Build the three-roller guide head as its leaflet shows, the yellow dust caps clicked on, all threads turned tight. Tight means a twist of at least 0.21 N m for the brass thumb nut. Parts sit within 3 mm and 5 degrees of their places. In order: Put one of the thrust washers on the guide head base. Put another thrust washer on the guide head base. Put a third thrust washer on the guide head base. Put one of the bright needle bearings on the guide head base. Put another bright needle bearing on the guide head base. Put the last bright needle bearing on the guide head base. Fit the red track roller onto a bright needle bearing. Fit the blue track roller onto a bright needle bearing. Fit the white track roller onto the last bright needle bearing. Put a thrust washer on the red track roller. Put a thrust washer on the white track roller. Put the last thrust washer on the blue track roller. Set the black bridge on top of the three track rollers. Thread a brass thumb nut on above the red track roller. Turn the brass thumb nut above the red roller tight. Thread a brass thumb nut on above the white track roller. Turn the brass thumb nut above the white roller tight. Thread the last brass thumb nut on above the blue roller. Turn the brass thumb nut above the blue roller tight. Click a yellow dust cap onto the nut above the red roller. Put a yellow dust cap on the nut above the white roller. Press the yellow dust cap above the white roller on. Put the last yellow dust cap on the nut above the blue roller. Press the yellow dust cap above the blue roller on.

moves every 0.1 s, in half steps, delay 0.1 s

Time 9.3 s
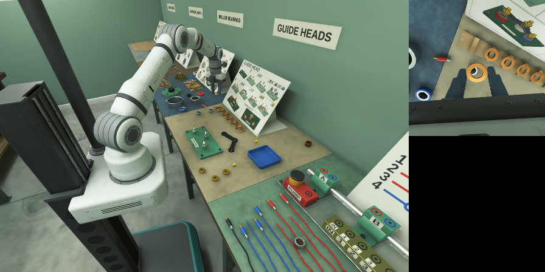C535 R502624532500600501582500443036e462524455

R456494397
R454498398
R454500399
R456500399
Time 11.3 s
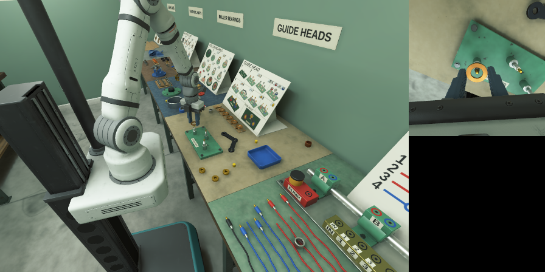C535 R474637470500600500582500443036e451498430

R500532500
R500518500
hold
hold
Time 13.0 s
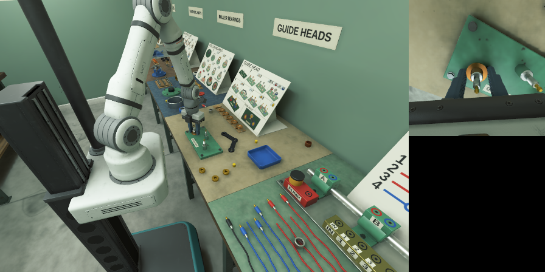C535 R474650470500600500582500443036e456506439

hold
R500500500500500500510
R500500500500500500509
hold
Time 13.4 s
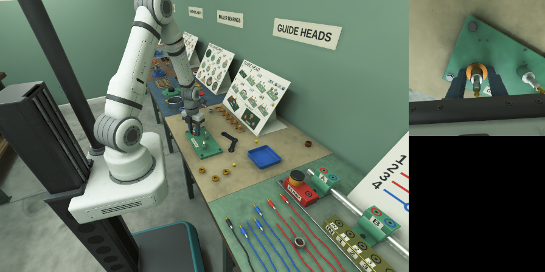C535 R474651470500600500582500443039e456506439

hold
R500494500
R500472500
R500448500
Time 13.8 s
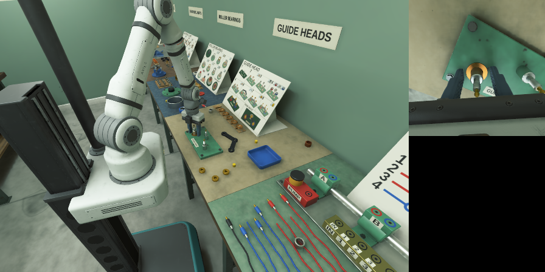C535 R474650470500600500582500443045e456504437

R500426500
R501414504
R510414516
R521426535
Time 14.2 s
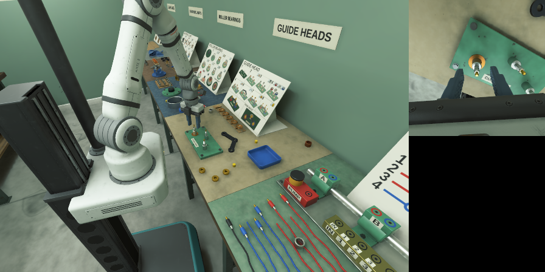C535 R474633471500600500582500443045e449495426

R538452561
R552476583
R560492593
R561500595499502498500
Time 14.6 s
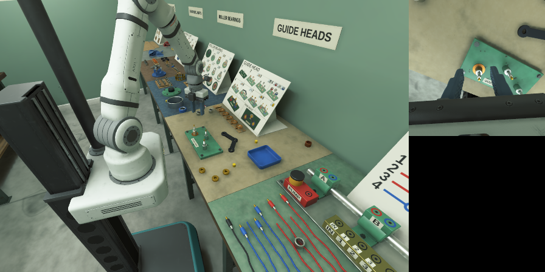C535 R483624485500600500582500443045e452499430

R561502595
R561500595
R561500595
R560502593
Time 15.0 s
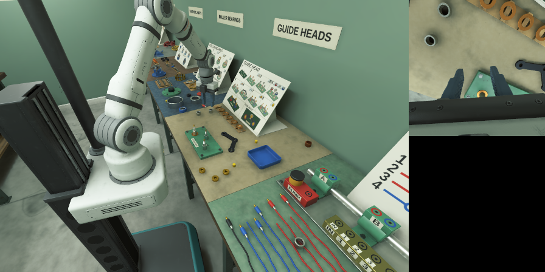C535 R496624505500600499582499443045e460510443

R560506593
R558514592
R551534580
R539554563
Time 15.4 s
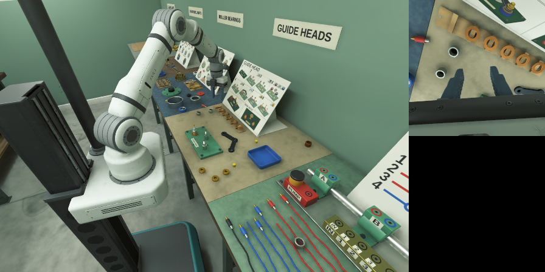C535 R508626525500600499582499443045e467528455

R524570538
R510576518
R501568504
R500552500
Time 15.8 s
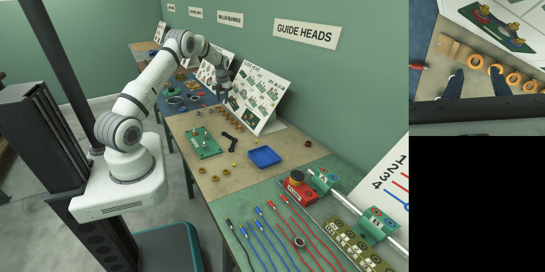C535 R513641532500600499582499443045e471540461

R500528500
hold
hold
hold
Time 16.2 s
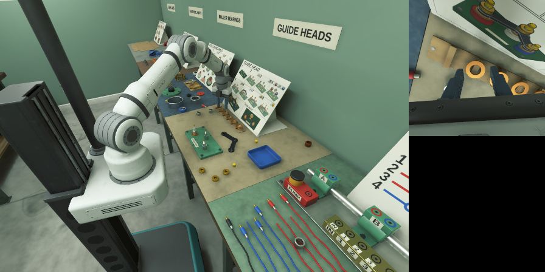C535 R513646532501600500582499443045e471542462

hold
hold
R497508499
R496518499
R496522499
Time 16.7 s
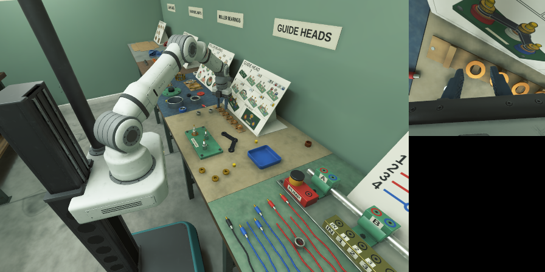C535 R513648532501600500582499443045e471543462

R498518501
hold
hold
R498500501500500500480
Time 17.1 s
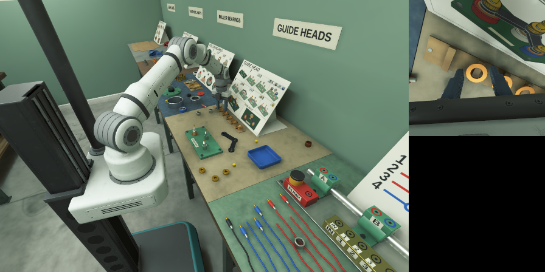C535 R512650532501600500582499443045e471544463

hold
hold
hold
hold
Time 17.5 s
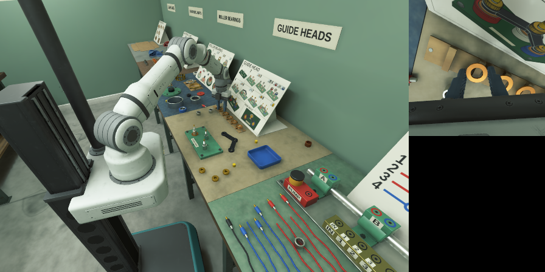C535 R512651532501600500582499443036e471545463

hold
R499476498
R499450498
R499426498
R499416496
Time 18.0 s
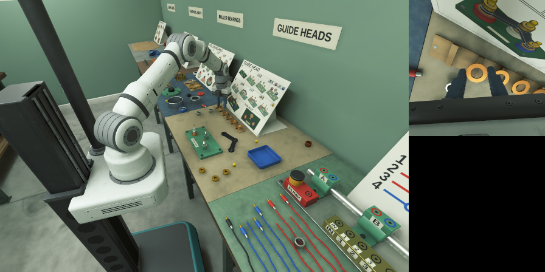C535 R512641532501600500582499443036e470539461

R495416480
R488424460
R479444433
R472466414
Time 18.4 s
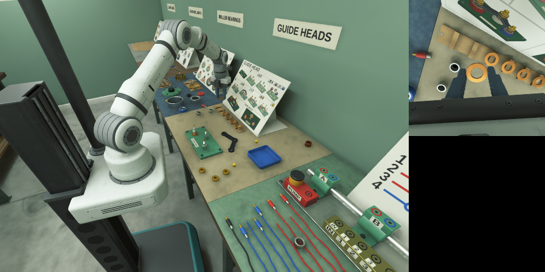C535 R510626523501600500582499443036e467524452

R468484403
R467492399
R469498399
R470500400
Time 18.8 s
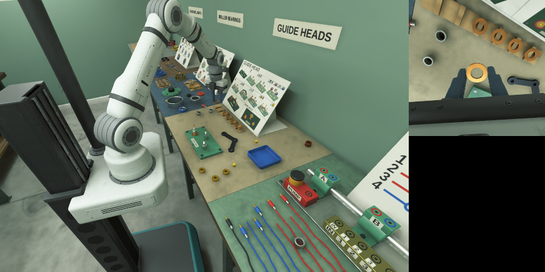C535 R503624502501600500582499443036e462509440

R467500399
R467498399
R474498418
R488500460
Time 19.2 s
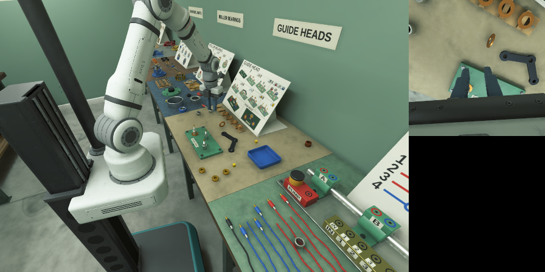C535 R497624482501600500582499443025e458500428

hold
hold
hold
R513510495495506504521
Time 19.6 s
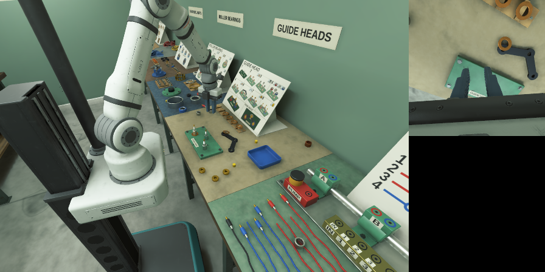C535 R497624481501600500582499443025e458499428

R531526491490510508500
R546540486487516511500
R554544483484520514500
R554546483484522516500
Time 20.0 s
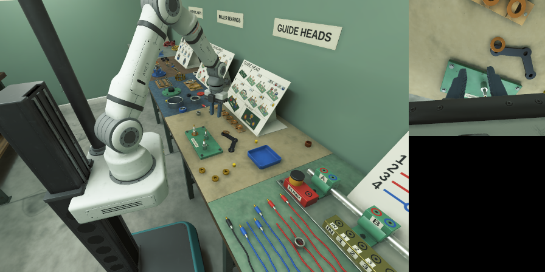C535 R505631478492599491575500434043e467507433

R554550485484522516500
R549554487484520516500
R538556489484518516500
R523550492489514512500
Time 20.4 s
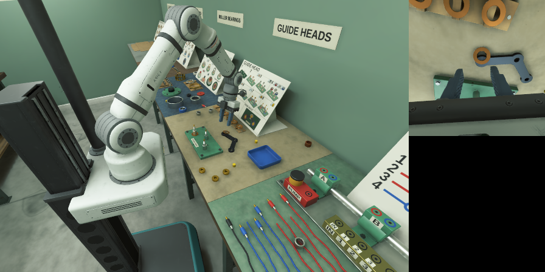C535 R515643476478596481564500424046e481522439

R509538497494510506500
R501520497
R500506500500502500500
hold
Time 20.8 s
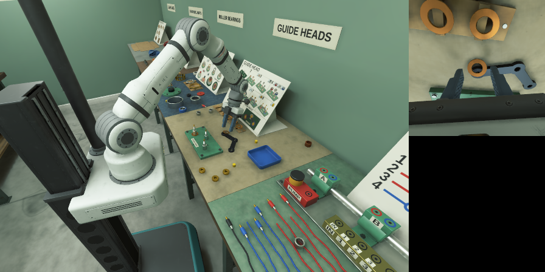C535 R517648475474594480561500421046e485527441

hold
R497508497
R494518494
R494520494
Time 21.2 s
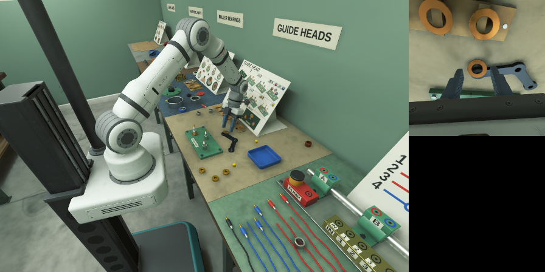C535 R516650475474594480561500421046e485528441

R495516498
R497508499
hold
hold
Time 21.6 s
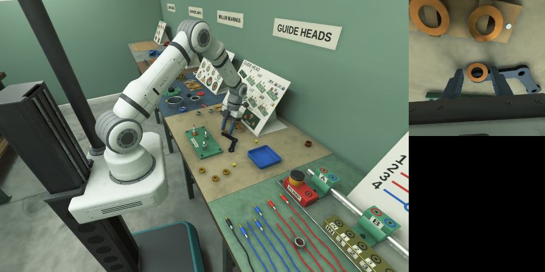C535 R516652474474594480561500421046e485529441

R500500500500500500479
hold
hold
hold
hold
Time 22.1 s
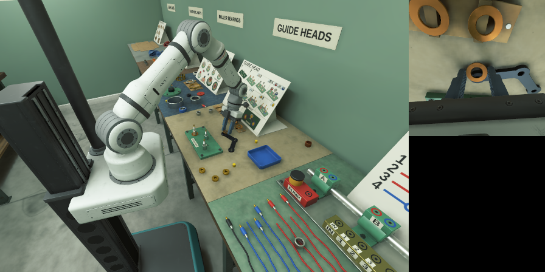C535 R516652474474594480561500421036e485529441

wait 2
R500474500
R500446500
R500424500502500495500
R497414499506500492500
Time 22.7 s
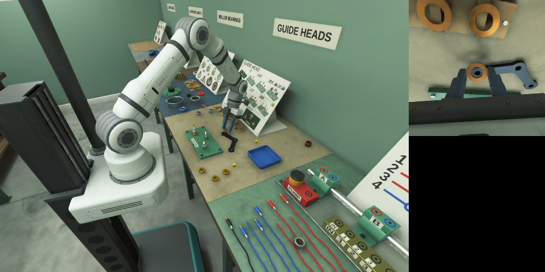C535 R516645474474595480561500421036e482522438

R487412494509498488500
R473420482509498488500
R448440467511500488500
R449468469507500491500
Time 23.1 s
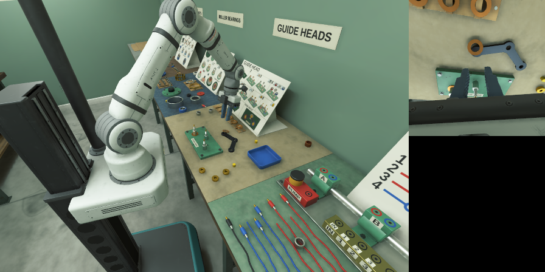C535 R512627472483598486561500421025e471506429

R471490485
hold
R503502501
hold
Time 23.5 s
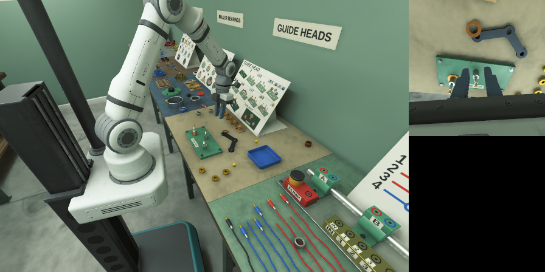C535 R506625469486598489561500421025e468503427

R500500500500498500521
R507518508499490503500
R517536517496480506500
R525550523494470506500
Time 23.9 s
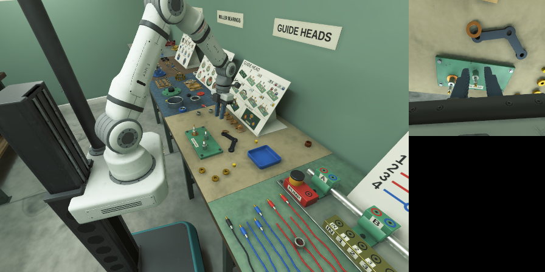C535 R507627469485598487565500424030e470507430

R528556524494466506500
R526560525492466507500
R525560523491466505500
R519556517493470505500
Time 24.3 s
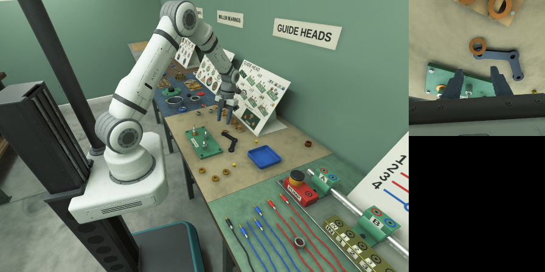C535 R513640475484596478582500442046e478520440

R511546507497478503500
R504528501498488501500
hold
R498500501
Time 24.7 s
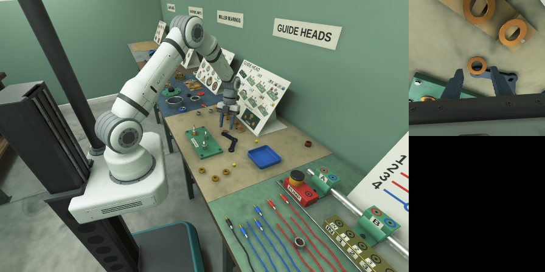C535 R515648476486595473589500454046e480525444

hold
hold
hold
R499512498
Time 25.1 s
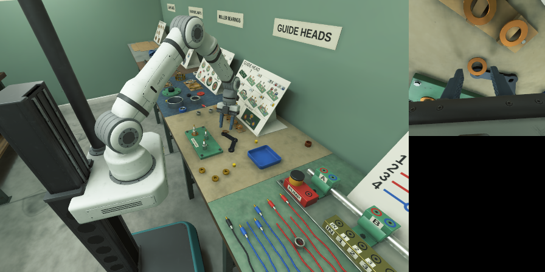C535 R515648476486595473589500454046e480525444

R498522494
R498524494
R498518494
R499510496
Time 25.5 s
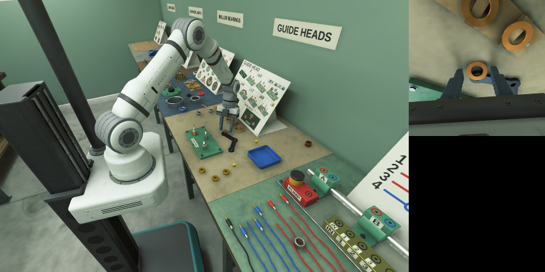C535 R515652475486595473589500454046e481528445

hold
hold
R500500500500500500479
hold
hold
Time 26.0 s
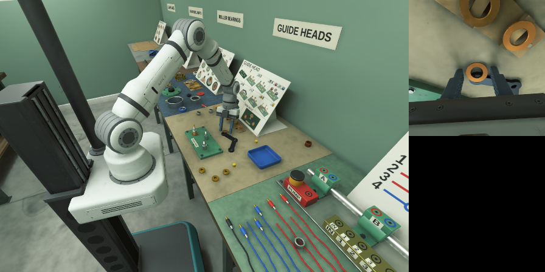C535 R515653475486595473589500454044e481528445

hold
hold
hold
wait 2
R500472500
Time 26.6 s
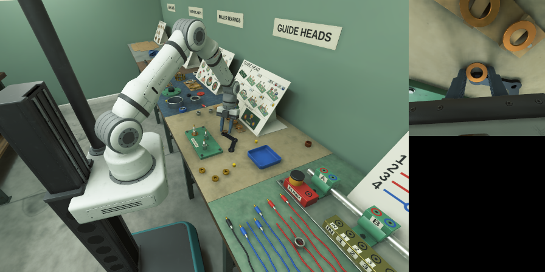C535 R515653475486595473589500454036e481528445

R500446500
R500422500506500498500
R498412501509502495500
R487410492511502494500
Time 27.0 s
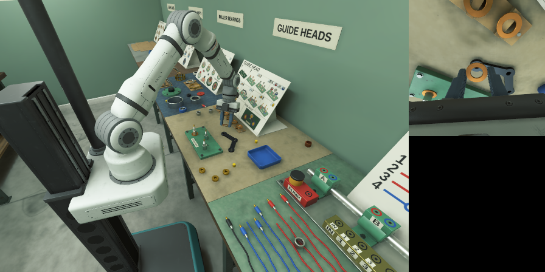C535 R515638476488596476589500454036e476518439

R473418482513502494500
R450440465513502494500
R429462448513502494500
R416486442514500493500
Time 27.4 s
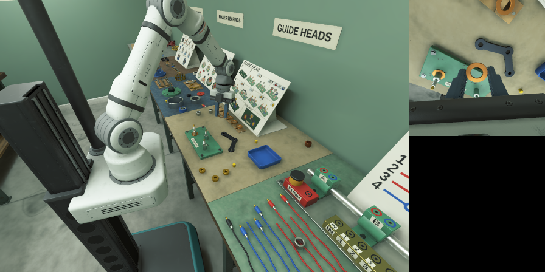C535 R505625468493599486588500452036e465502427

R416506442514500493500
R430532452513502494500
R452552466511502494500
R475562483509500495500
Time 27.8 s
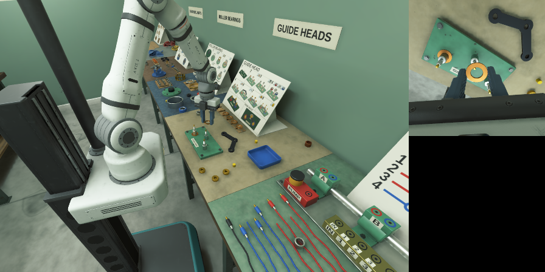C535 R490631458498600496588500452036e457495420

R492562496509500497500
R501554502
R502542499
R500522500
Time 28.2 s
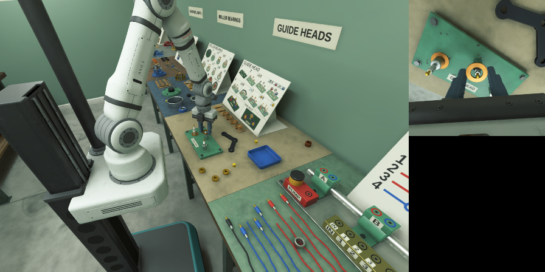C535 R489643458500600500588500452036e462500426

hold
hold
R500500500
hold
